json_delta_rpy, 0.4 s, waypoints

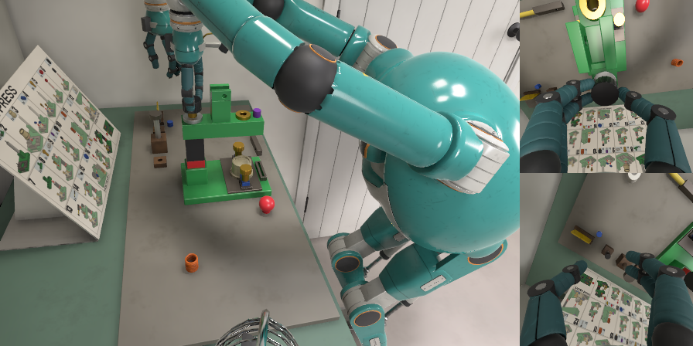R 660 -247 207, 0 0 -100, -70 71 0, 55, tips 0 -37 145, 12 35 147, -12 36 146. L 571 10 240, 0 0 -100, 6 100 0, 31, tips 0 24 145, 12 -24 146, -12 -25 146. Base. Camera 508 729 599, -10 -79 -61, -100 8 5

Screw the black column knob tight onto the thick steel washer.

{"right": {"position": {"x": 0.0, "y": -0.1, "z": -0.1}, "thumb": {"thumb_x": 0.0, "thumb_y": -0.2, "thumb_z": 0.0}, "index": {"index_x": 0.0, "index_y": -0.5, "index_z": -0.1}, "middle": {"middle_x": 0.0, "middle_y": 0.1, "middle_z": -0.1}}, "left": {"position": {"x": 0.3, "y": -1.0, "z": 0.8}, "rotation": {"roll": -0.2, "pitch": 0.0, "yaw": -24.4}, "grip": 0.13, "thumb": {"thumb_x": 0.0, "thumb_y": -15.3, "thumb_z": -5.0}, "index": {"index_x": 0.0, "index_y": 12.2, "index_z": -3.0}, "middle": {"middle_x": 0.0, "middle_y": 13.0, "middle_z": -4.0}}, "base": {"forward": 0.1, "left": 0.0, "turn_left": 0.0}}
